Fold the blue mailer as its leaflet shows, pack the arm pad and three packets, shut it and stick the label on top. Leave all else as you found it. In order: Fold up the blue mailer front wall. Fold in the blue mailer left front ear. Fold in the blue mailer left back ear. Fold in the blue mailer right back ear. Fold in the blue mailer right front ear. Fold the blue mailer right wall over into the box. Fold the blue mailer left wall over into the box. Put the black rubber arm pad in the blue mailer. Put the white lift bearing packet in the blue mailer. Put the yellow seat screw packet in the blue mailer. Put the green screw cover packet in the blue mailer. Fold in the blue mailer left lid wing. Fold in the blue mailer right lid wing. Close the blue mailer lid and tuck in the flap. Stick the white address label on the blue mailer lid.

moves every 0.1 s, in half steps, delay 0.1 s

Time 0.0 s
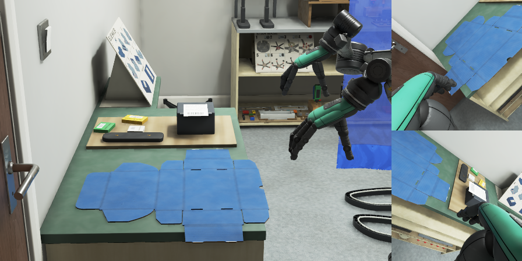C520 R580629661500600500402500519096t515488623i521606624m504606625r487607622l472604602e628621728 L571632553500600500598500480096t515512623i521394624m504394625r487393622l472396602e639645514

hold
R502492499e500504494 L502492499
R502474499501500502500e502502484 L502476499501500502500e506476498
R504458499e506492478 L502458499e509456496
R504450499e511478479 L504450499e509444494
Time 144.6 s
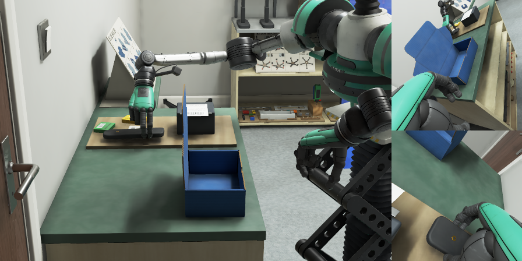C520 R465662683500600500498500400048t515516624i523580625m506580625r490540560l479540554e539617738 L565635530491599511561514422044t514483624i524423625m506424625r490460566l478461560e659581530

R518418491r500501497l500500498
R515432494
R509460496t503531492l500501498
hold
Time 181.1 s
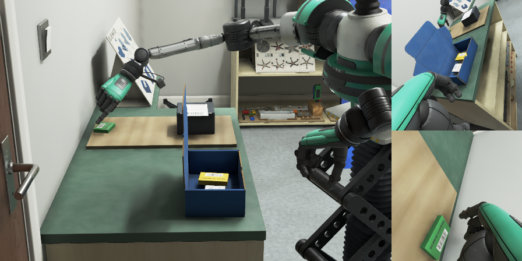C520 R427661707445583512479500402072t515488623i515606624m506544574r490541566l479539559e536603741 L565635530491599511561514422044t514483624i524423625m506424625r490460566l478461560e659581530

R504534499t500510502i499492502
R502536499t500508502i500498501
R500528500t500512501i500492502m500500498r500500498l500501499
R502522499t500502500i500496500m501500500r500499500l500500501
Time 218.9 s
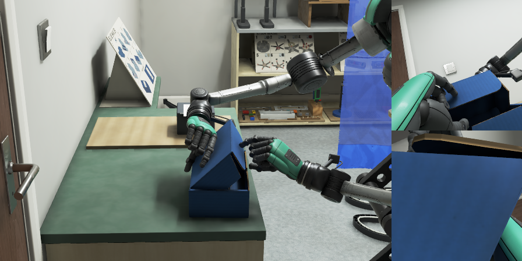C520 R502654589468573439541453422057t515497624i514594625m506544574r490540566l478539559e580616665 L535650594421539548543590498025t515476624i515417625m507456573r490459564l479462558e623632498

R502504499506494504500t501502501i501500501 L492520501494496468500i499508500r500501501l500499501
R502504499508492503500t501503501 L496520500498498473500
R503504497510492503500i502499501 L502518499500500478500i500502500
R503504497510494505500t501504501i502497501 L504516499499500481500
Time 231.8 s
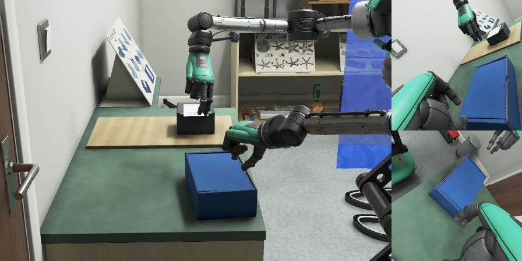C520 R504633655485596525516528405061t515512624i523589626m506586625r490540566l478539559e581587694 L527638558475591532555541427010t515471624i515436626m506456574r490460566l478461560e613581471

R492506606524520491500t500503500i500490500m500490500
R493506597522518491500t500502500i500495500m500495500
R494506578519514493500i500495500m500497500
R495504553514510497500t500499500i500499500
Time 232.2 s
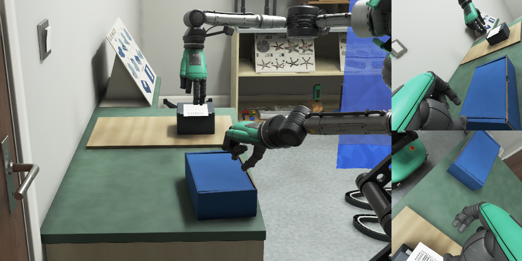C520 R502634679496590542504543410044t515518624i523578625m506576625r490540566l478539559e580584694 L527638558475591532555541427010t515471624i515436626m506456574r490460566l478461560e613581471

R496500527508504499500t501504499i500497500m500496499r500500499l501500499
Rt500501500m500499500r499500500l501500500
Rt500504500m500498500
Rt500509499i500495499m500496499r500500498l500500498
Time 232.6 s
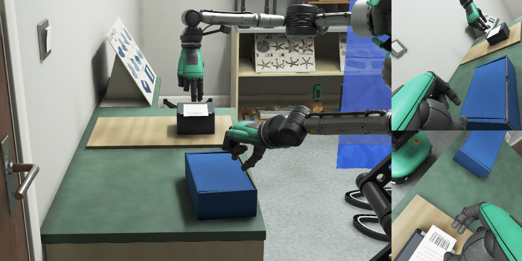C520 R501635684499588547502547412040t515520624i523575625m506573625r490540566l479539559e579584693 L527638558475591532555541427010t515471624i515436626m506456574r490460566l478461560e613581471

R501504502t500499500i500499500m500501500r500500501l500500501
R499528503494502500500r500500501l500500501e502504499
R500554504485502500500
R500562504
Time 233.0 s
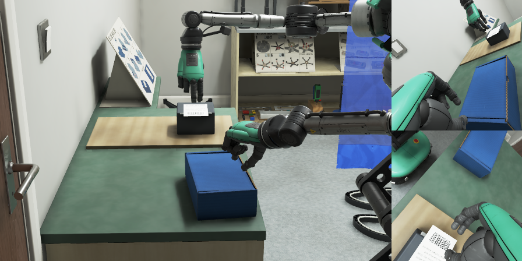C520 R501639684499590544501544410038t515520624i523574625m506574625r490540566l479539560e579585693 L527637557475591532555541427010t515471624i515436626m506456574r490460566l478461560e613581471

R500558506
R498542507
R500530506
R500518506
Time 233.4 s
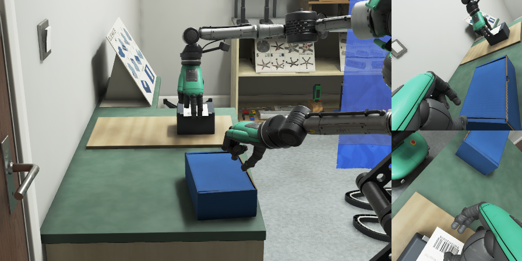C520 R501650685500591541502541409040t515519624i523574625m506574625r490540566l479539560e579589691 L527638558475591532555541427010t515471624i515436626m506456574r490460566l478461560e613581471

R501510508
hold
hold
hold
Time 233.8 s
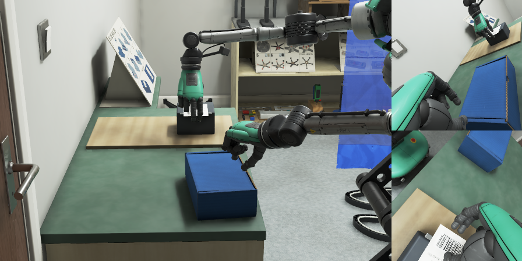C520 R501652687499591541502541409040t515519624i523574625m506574625r490540566l479539560e579590690 L527638558475591532555541427010t515471624i515436626m506456574r490460566l478461560e613581471

Rt500505500i500495500m500495500
hold
Ri500495500m500495500
Rt500504500i500495500m500495500
Ri500495500m500495500
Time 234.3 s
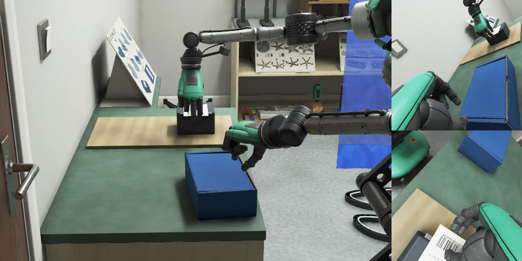C520 R501652687499591541502541409030t515524624i523569625m506569625r490540566l479539560e579590691 L527638558475591532555541427010t515471624i515436626m506456574r490460566l478461560e613581471

Rt500503500i500495500m500495500
Rt500503500i500495500m500495500
Rt500504500i500495500m500495500
Rt500504500i500495500m500495500
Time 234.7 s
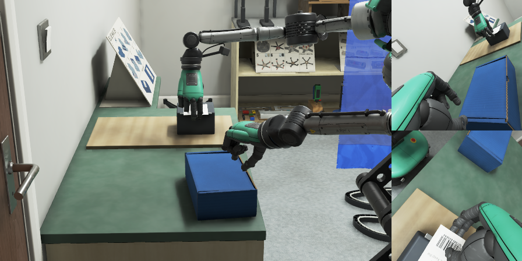C520 R501652687499591541502541409022t515527624i523564625m506564625r490540566l479539560e579589691 L527638558475591532555541427010t515471624i515436626m506456574r490460566l478461560e613581471

Rt500504500i500495500m500495500
Rt500504500i500495500m500495500
Rt500504500i500495500m500495500
Rt500504500i500494500m500495500
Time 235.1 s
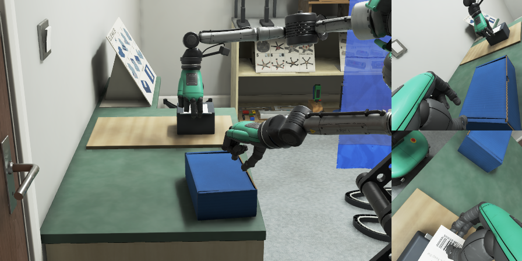C520 R501652687499591541502541409011t515531624i523557626m506557625r490540566l479539560e579589691 L527638558475591532555541427010t515471624i515436626m506456574r490460566l478461560e613581471

Rt500499500m500495500
Rt500504499i499497499m500499499r500500499l500500499
Rt501512496i499496497m500498497r500500497l500500498
Rt502519494i498494497m499496497l501500497
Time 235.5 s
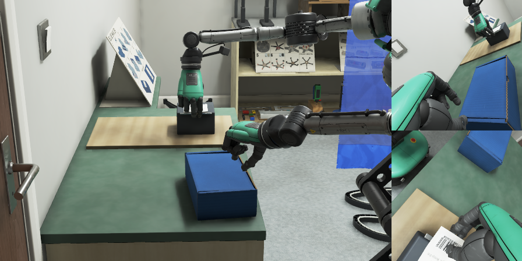C520 R501652686499591541502541409006t515532624i523553626m506552625r490540566l478539559e579589691 L527638557475591532555541427010t515471624i515436626m506456574r490460566l478461560e613581471

Ri499494497m499495497r500500497
R499498498r500500497l501501497
R499496498m500495498r500500497
R500490500496498500500t501515495r500500497l500500498
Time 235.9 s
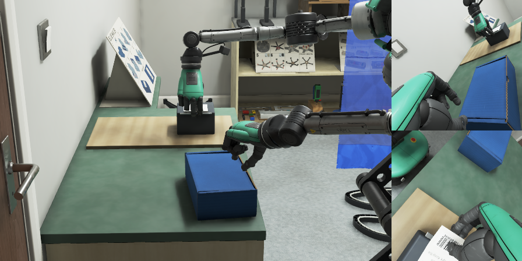C520 R501651687499591541501541409000t515536624i523551624m506551623r490540562l479540556e579589691 L527638558475591532555541427010t515471624i515436626m506456574r490460566l478461560e613581471

R501480502489498500500r500500497l500500498
R501468508486500501500i499496499m500494497l500500498
R501454514483500500500i499495499r500501497l500501498
R501442523483500500500m499493497l500501498
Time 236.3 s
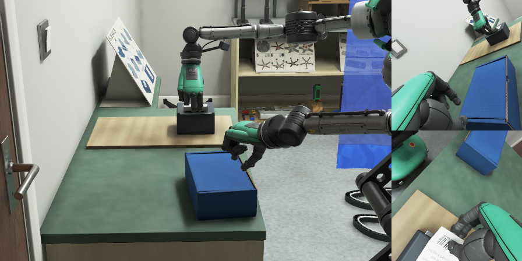C520 R501647689499594534502534406000t516538623i523551624m507551624r490540559l478540553e579587692 L527638558475591532555541427010t515471624i515436626m506456574r490460566l478461560e613581471

R501436530487500501500i499494498
R505432539491500499500t501512496r500501499l500501498
R508428542
R512430536m500493497r500501499
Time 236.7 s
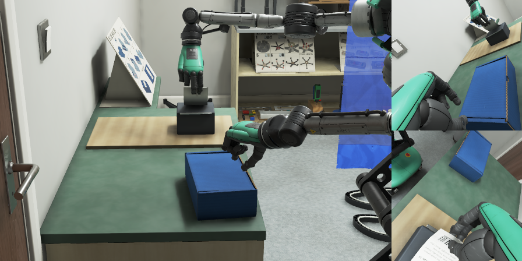C520 R501632695499597525502525403000t515539623i524550625m506550624r490541557l478541551e578580692 L527638557475591532555541427010t515471624i515436626m506456574r490460566l478461560e613581471

R515432528
R512450519
R506476509t500514495i498494498m499493496r499502499
hold
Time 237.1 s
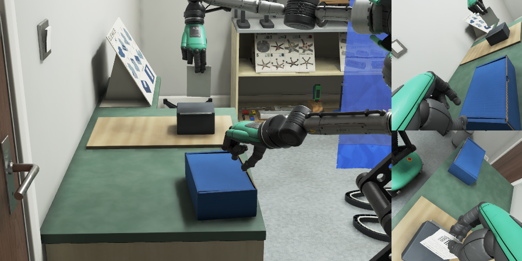C520 R504620701499597525502525403000t516539623i524550625m507549624r490542556l478542551e579576693 L527637558475591532555541427010t515471624i515436626m506456574r490460566l478461560e613581471

hold
hold
R505500481500492500500
R510500460501482502500e517510521
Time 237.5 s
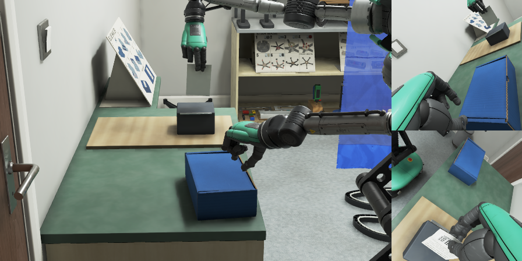C520 R504620700499597526503526403000t516539623i523550625m507549624r489543555l478542550e580577694 L527638558475591532555541427010t515471624i515436626m506456574r490460566l478461560e613581471

R513502439503472501500e516510519
R517502423500464500500e511512511
R521504406500456500500
R522502397500452500500
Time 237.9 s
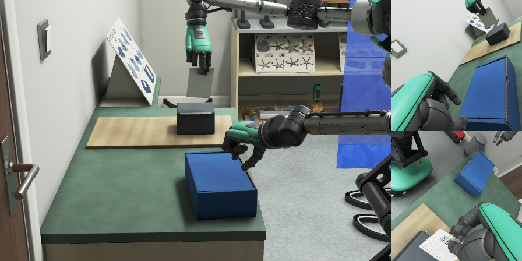C520 R507621686492596526525527407000t516539623i523550625m507549624r489543555l478542550e582579697 L527638558475591532555541427010t515471624i515436626m506456574r490460566l478461560e613581471

R522504392500450500500
R522504392501450502500
R522506392501450502500e480506476
R519504394500450500500e474502465
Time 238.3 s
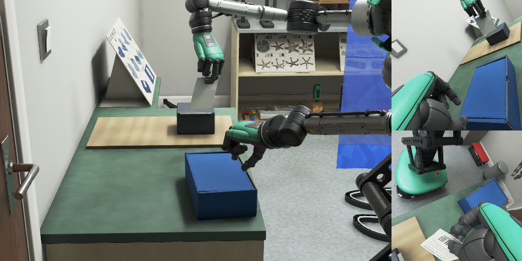C520 R511621665483596523554528421000t516539623i523550625m507549624r489543555l478542550e581582695 L527638558475591532555541427010t515471624i515436626m506456574r490460566l478461560e613581471

R512504392500450500500e469502454
R507506392500450500500
R501506392500450500500e464494437
R499508393500450500500e464482430
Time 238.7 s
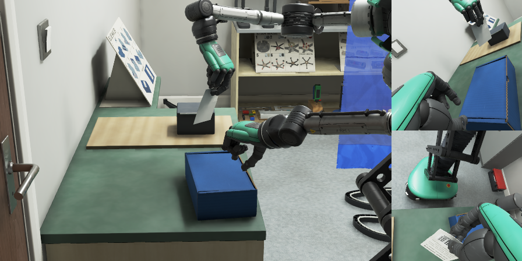C520 R514623642475596515579529447000t516539623i523550625m507549624r489543555l478542550e574582685 L527638558475591532555541427010t515471624i515436626m506456574r490460566l478461560e613581471

R497506394501452502500e466484423
R497506394501452502500e472490417
R497508394501450502500
R496508396500452504500e479482409
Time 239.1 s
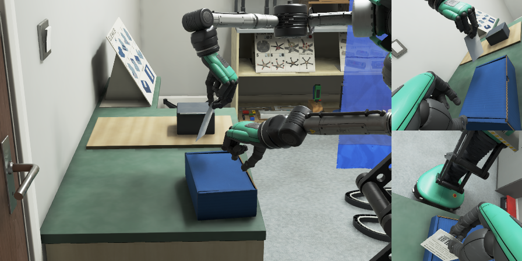C520 R514625618471595506593530480000t516539623i523550625m507549624r489543555l478542550e567579668 L527638558475591532555541427010t515471624i515436626m506456574r490460566l478461560e613581471

R499516410499460509500e488482432
R503524432501468513500
R507530463500480515500 L501498502
R511530489498494516500
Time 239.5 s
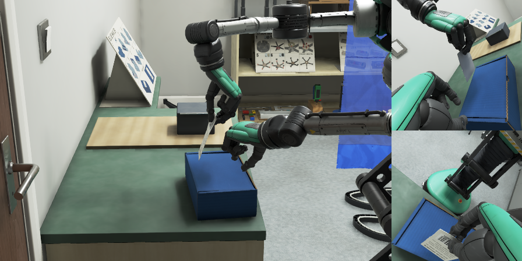C520 R514628598465594497593535510000t516539623i523550625m507549624r489543555l478542550e565577653 L527638557475591532555541427010t515471624i515436626m506456574r490460566l478461560e613581471

R507518502498500511500i499495498m499492495
hold
hold
hold
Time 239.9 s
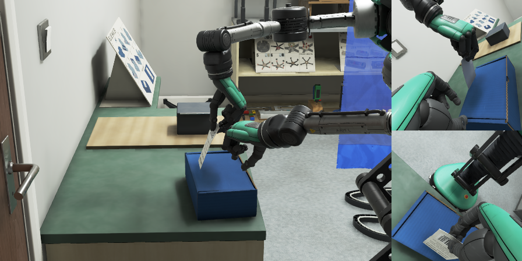C520 R515632597458591494590542512000t516539623i524550625m508548623r489543555l478542550e565579656 L527637558475591532555541427010t515471624i515436626m506456574r490460566l478461560e613581471

R494498507499500503500
R490498513 L498500505
R489506511500500504500 L487504527500506500500
R494516507500500506500 L473508551503512501500
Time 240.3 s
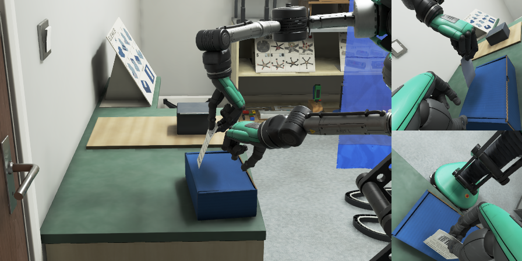C520 R514632597457590494589543512000t516539623i524550625m508548623r489543555l478542550e565579657 L527638558475591532555541427010t515471624i515436626m506456574r490460566l478461560e613581471

R510530503499500509500 L461512575503518501500r500500501
R525540503498500511500 L451514590501522502500
R534548506499500509500 L448514598503522501500e416536571
R537550507500500504500 L449514600503522501500
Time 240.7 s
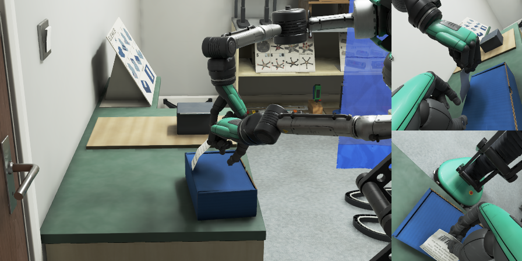C520 R515638598451587493586550512000t516539623i524550625m508548623r489543555l478542550e566582662 L519640573479591536545542421010t515471624i515436626m506456574r490460566l478461560e598588480

R530546505500500504500e508516525 L451512594501520502500
R522544502500500504500e507514517 L454514587501520502500
R515534500 L461512571503516501500
R509524501 L471508552503512501500
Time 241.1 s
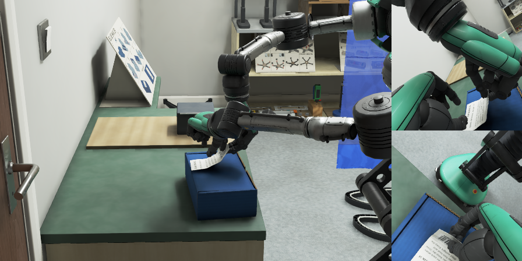C520 R522648600447585493584553511000t516539623i524550625m508548623r489543555l478542550e568587667 L508643594485590540531543415010t515471624i515436626m506456574r490460566l478461560e583596499

R504512500 L485504527
hold
hold
hold
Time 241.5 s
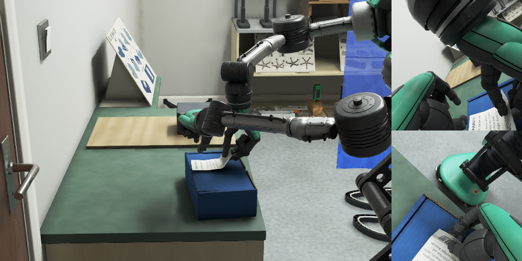C520 R523652600447585493584553511000t516539623i524550625m508548623r489543555l478542550e568588667 L504644601487590542527544414010t515471624i515436626m506456574r490460566l478461560e578599508

hold
hold
R503500503500496500500 L500504500
R504500505500492500500 L500508500
